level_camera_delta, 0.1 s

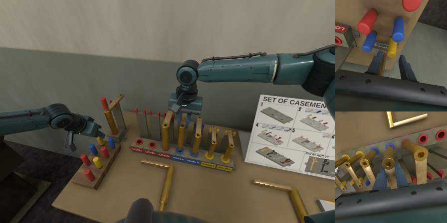R 60 378 381, -1 100 -1, -97 -1 24, 20. L -307 465 400, 10 90 42, -97 1 22, 38. Base. Camera 570, 0 64 77, 100 0 0

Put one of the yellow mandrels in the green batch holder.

R500504500500500500480 L500519500 B500500500
